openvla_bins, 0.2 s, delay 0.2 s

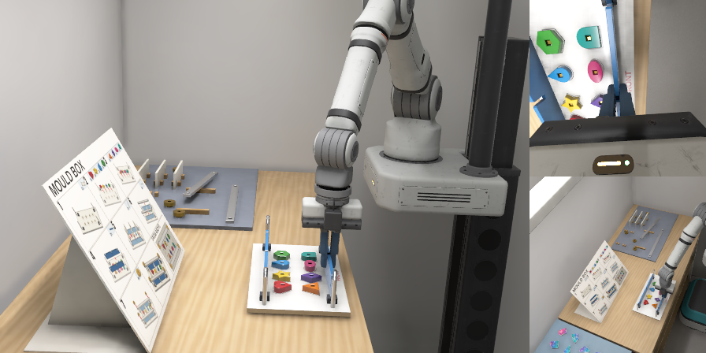R 123 163 1288, -4 96 27, 100 4 -1, 6. Base. Camera 537, 4 -96 -27

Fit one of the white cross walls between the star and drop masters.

128 128 128 128 128 128 48 128 128 128
